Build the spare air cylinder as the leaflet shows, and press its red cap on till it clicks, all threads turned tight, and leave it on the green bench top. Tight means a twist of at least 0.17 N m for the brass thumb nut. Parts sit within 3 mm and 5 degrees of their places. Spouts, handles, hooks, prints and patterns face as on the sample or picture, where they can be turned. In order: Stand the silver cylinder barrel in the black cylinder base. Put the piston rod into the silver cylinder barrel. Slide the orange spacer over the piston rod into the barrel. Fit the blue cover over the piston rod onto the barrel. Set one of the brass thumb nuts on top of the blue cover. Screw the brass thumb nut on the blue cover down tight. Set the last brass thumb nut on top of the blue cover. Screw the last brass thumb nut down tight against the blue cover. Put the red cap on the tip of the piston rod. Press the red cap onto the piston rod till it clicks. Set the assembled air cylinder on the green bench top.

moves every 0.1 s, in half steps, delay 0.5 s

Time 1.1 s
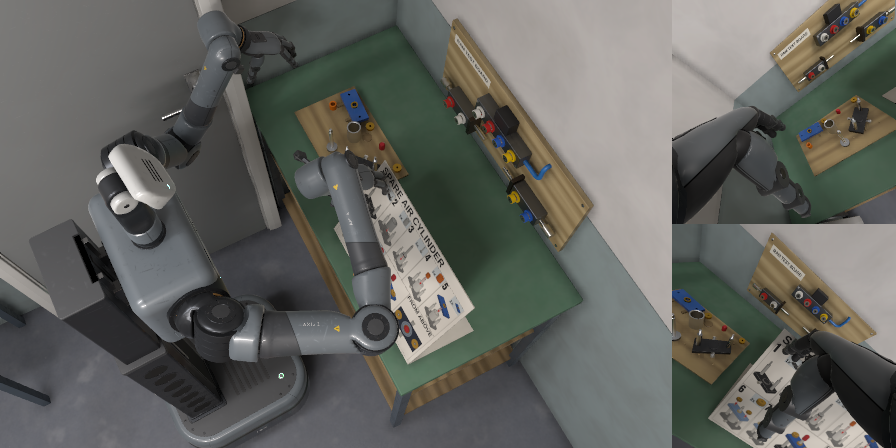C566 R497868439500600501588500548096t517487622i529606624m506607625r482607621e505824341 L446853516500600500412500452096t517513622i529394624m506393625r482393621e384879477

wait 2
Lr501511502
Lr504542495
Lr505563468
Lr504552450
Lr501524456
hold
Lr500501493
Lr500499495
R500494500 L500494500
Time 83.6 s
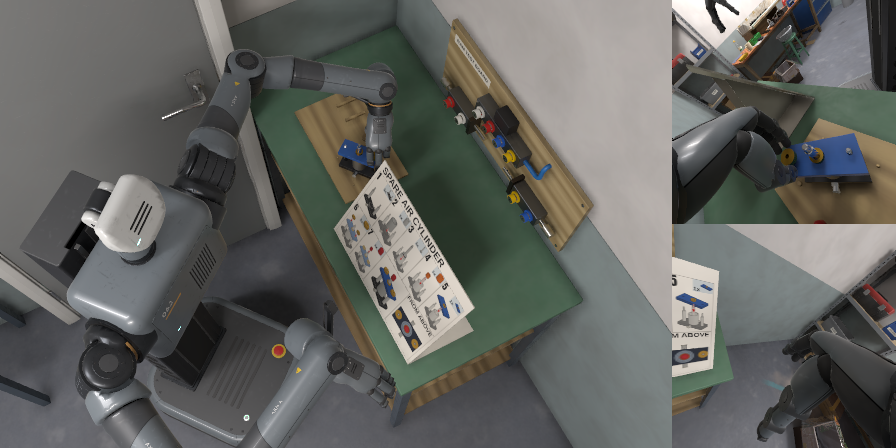C566 R500860327500600500591500459096t517487622i529606624m506607625r482607621e427816261 L509907484500600501490499599028t516475624i526430625m506431624r487460565e434824492

Lt501489497i500505498r500500497
Li500506499m500504499
L502500499t501486496i499508498m500505498r500500497
L502500499500504500500t501487496r500500497
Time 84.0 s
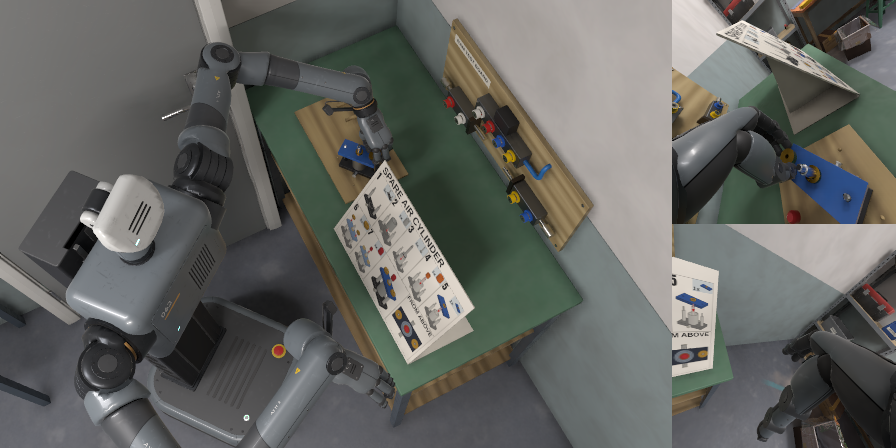C566 R500860327500600500591500459096t517487622i529606624m506607625r482607621e427816261 L509907484500600500444500583020t517471624i525434625m506435625r487460567e421820494

L502500499500512500500m500504499r500500497
L502500499500538500500r500500497e530510498
L502500499500576500500t502486496m500504499r500500497
L503502498501604502500t502485496i499508498m500505498
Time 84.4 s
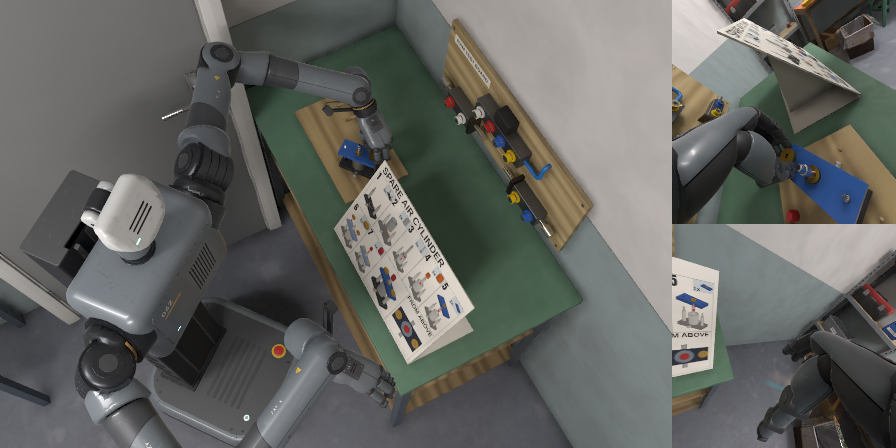C566 R500860327500600500591500459096t517487622i529606624m506607625r482607621e427816261 L509907484500600500444500583017t517469623i525434625m506437624r487460564e420820494

L502502496501614502500t502486496r500499498e599520481
L502500496501616502500i499507498m500504498
L500500497501616502500t501487496m500503499r500499499
L499502498501616502500m500502499r500499499
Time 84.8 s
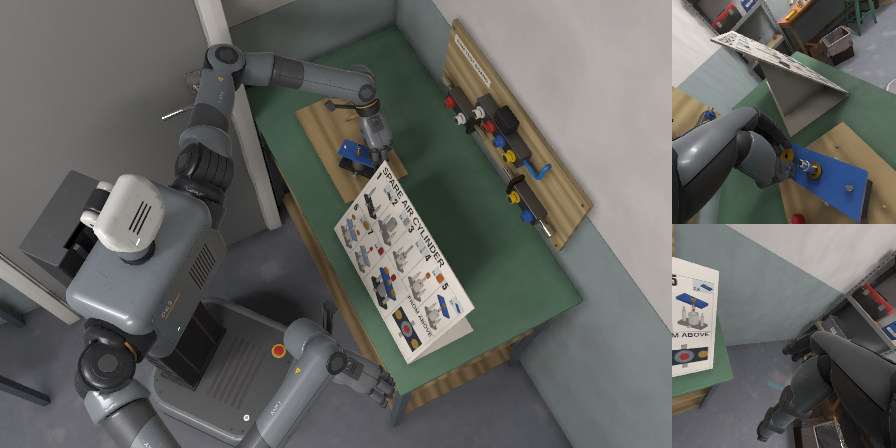C566 R500860327500600500591500459096t517487622i529606624m506607625r482607621e427816261 L509908484500600500462500593016t517469623i525435624m506437624r487460560e423821494

L499502498503616500500t500488497i500506499r500499499
L498502497503596500500t500494499i500503500m500502500e531496488
L499502498501562502500t500501500i500501500m500501500r500501501
Lt500501500i500499500m500499500r500501501
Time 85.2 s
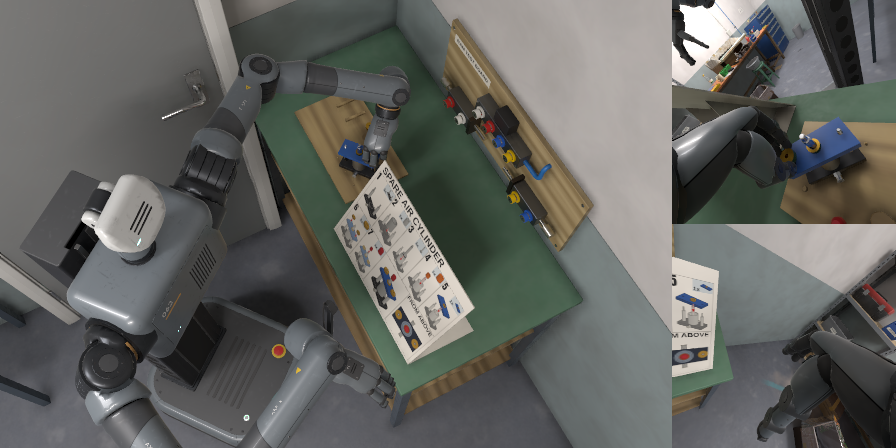C566 R500860327500600500591500459096t517487622i529606624m506607625r482607621e427816261 L510907484500600500544500590016t517469623i525435624m506438623r487459558e442826490

L497500500500498500500t500502500
L498498501500462500500t500502500i500498500m500497500
L500498503500420500500t500502500i500497500m500497500
L498498501500394500500t500503500i500497500m500497500
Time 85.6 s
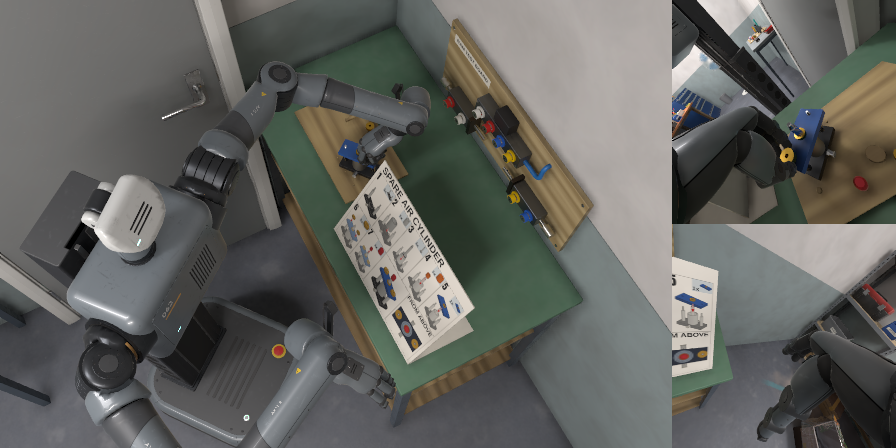C566 R500860326500600500591500459096t517487622i529606624m506607625r482607621e427816261 L510907484500600500593500536017t517470624i525434625m506437624r487458557e452828486

L497498502500388500500t500503500i500499500m500497501r500501504e445484522
L497498502499386498500m500497501r500501506
L498498501499386498500r500501506
L497500502497386500500r500500505e408476522
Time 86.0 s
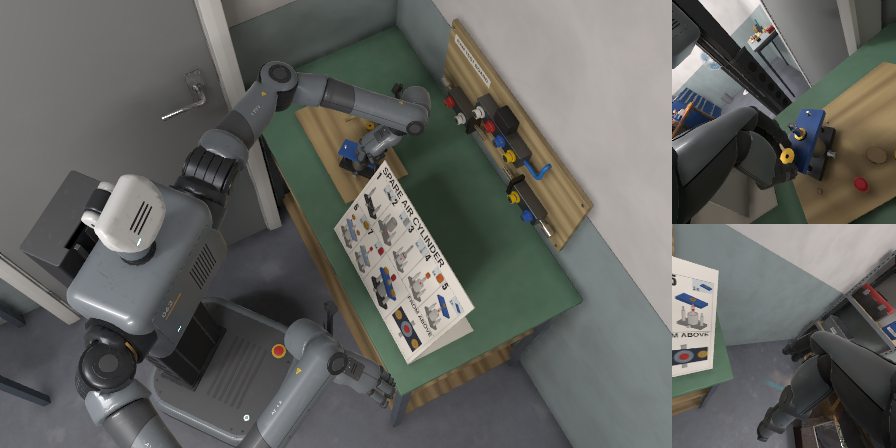C566 R500860327500600500591500459096t517487622i529606624m506607625r482607621e427816261 L510907484500600500587500549022t517472624i525432625m506435624r487459558e452828486

L497500502499386498500m500499500
L498500501499406498500t500495500i499506500m500505500
L498500501499442498500m500505500r500500501
L500502500499476498500t500495500m500505500e476502500
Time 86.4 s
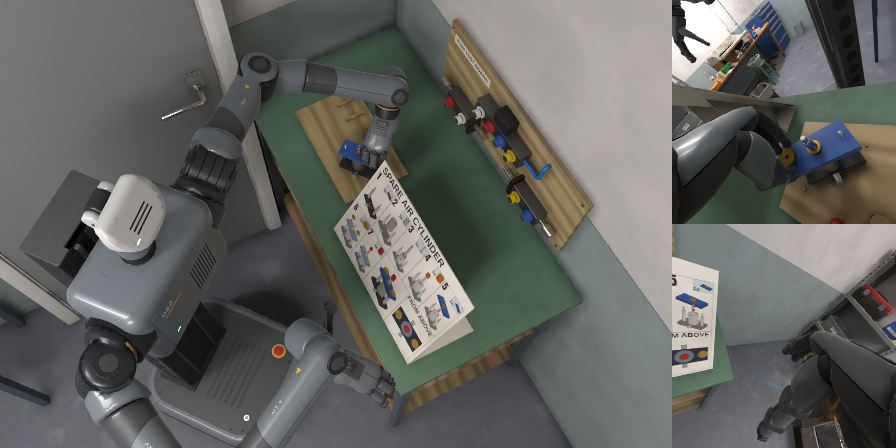C566 R500860327500600500591500459096t517487622i529606624m506607625r482607621e427816261 L509907484500600501522499598028t517475624i526431625m506432624r487460562e441825490

L500502500499502498500t500494499i500504499m500502499r500500499e490520497
L501502502500536500500t501489497i500506498m500504498r500500497
L501504502503578500500m500503498
L502502499503606500500i499508498m500505498r500500497
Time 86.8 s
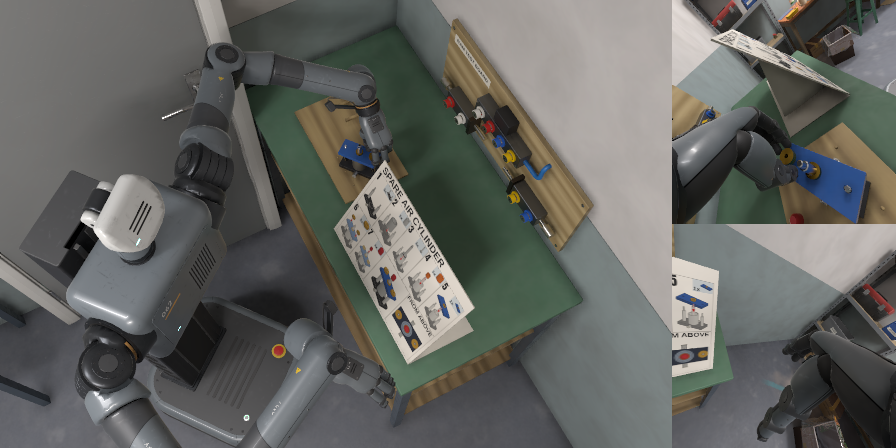C566 R500860327500600500591500459096t517487622i529606624m506607625r482607621e427816261 L509907484499600500450500587024t517473624i525433625m506433625r487460566e423820494

L502502499501616502500t500489497m500506498r500500497e602518481
L502502499501616502500t500487496i499509497m500506498r500500497e600508478
L502500499501614502500t501485495m500506498r500500497e586500475
L500500500501616502500t501485496m500505499r500500497
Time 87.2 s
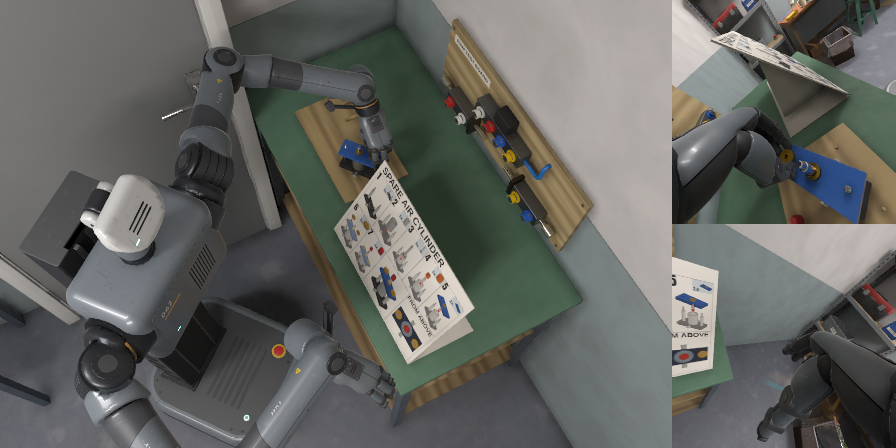C566 R500860327500600500591500459096t517487622i529606624m506607625r482607621e427816261 L509908484500600500462500593017t518469623i525435625m506436624r487460565e422823494

L500502500500616500500i499508498
L500502497501596502500t500493498i500504499m500503499
L499502498501562502500t500501500i500501500m500500499r500500502
L499502498i500499500r500500502
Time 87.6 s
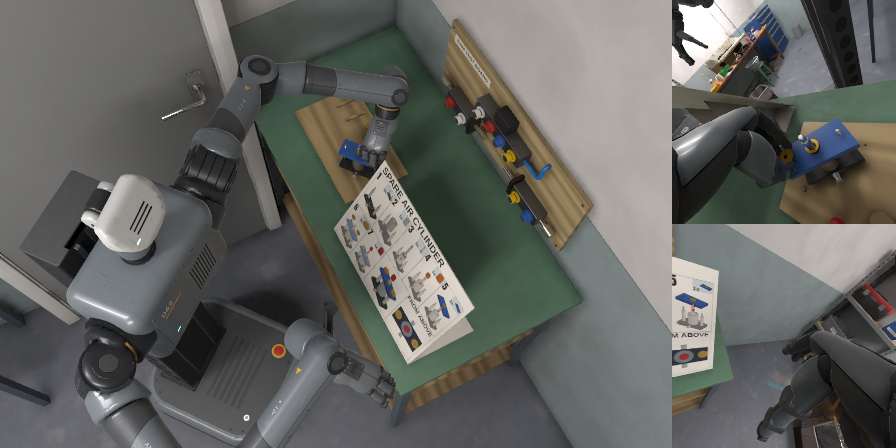C566 R500860327500600500591500459096t517487622i529606624m506607625r482607621e427816261 L509908484500600500544500590016t517470623i525436624m506437623r487460561e441827490

L499500498500498500500t500501500m500498500
L500498500502462499500t500502500i500498500m500497500
L498498501500420500500t500502500i500497500m500497500e478490511
L498498501500394500500t500502500
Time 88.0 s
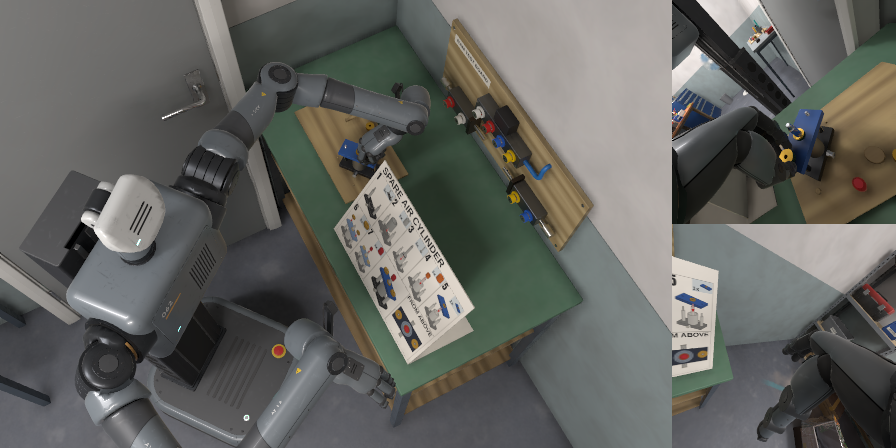C566 R500860326500600500591500459096t517487622i529606624m506607625r482607621e427816261 L510907484500600500593500536017t518470623i525435625m506437624r487460559e452828486

L498496501499388498500
L498496501499386498500t500502500i500499500m500498501r500500503
L498498501497384500500t499502500i500499500r500500504
L498500501497384500500m500498501r500500505e410476522
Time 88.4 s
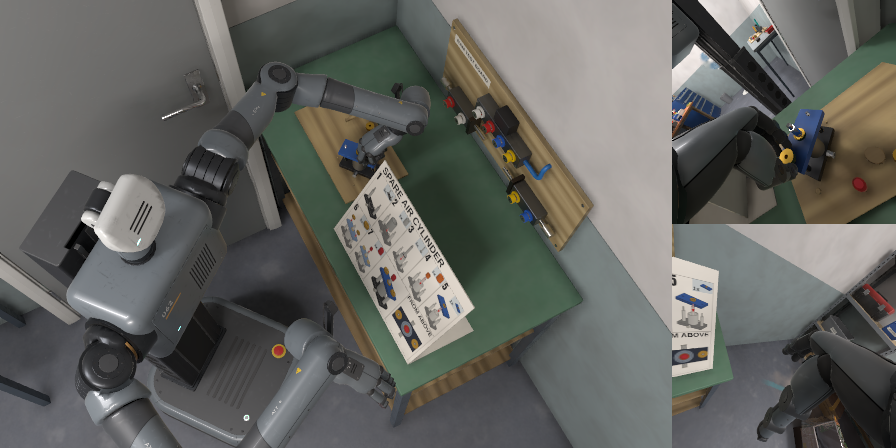C566 R500860327500600500591500459096t517487622i529606624m506607625r482607621e427816261 L510907484500600500587500549022t518473623i525433625m506434623r487460560e452828486

L497500502499386498500
L498500501499406498500t500495500i500505500m500504500r500500502
L499500498499442498500m500505500r500500501
L500500500499474498500t500495500i500505500m500505500
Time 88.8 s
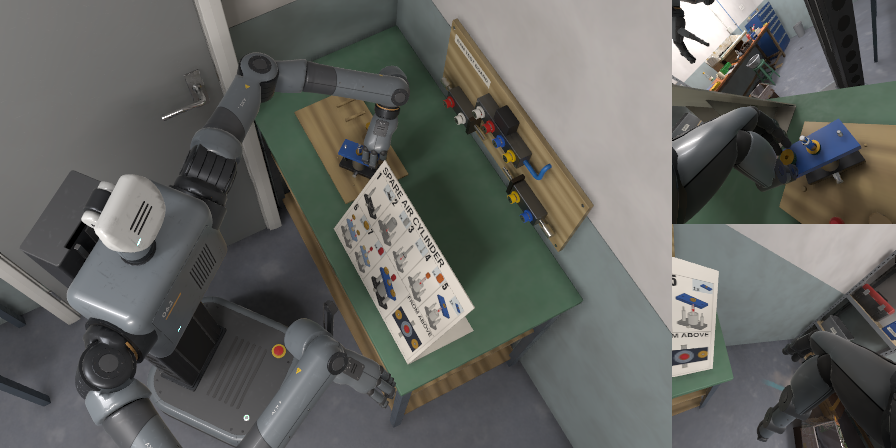C566 R500860327500600500591500459096t517487622i529606624m506607625r482607621e427816261 L509907484500600501522500598026t518474623i525431625m506432624r487460562e442825490

L500502500t500498499i500502499m500500499
L501502502500498500500t501489497i500505498m500504498r500499498
Lt502481493i499509496m500508496r500500497
L500500500t502477492i499512496m500510496
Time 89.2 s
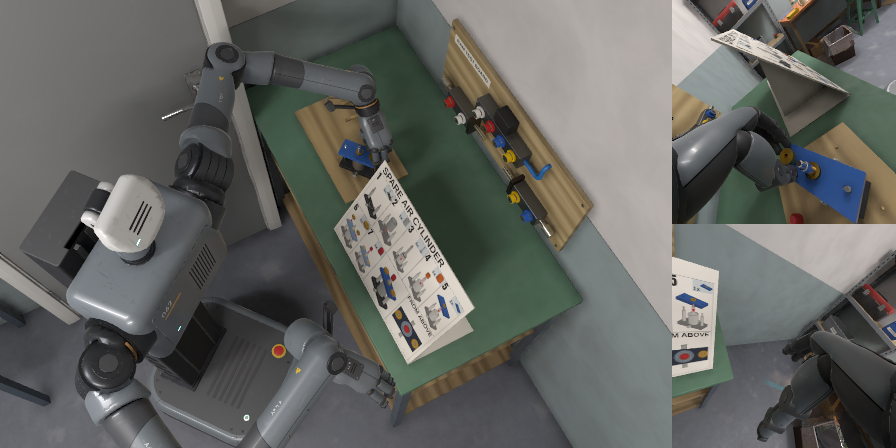C566 R500860327500600500591500459096t517487622i529606624m506607625r482607621e427816261 L509907484500600500450500587024t517473623i525433625m506433624r487460566e423820494

L500500500502504499500t502477491i499513496m500510496r500500497
L502498499502512499500t503475491i499515496m500511496r500500497
L502500499500538500500t503476491r500500497
L502500499501578502500t503477491r500500497
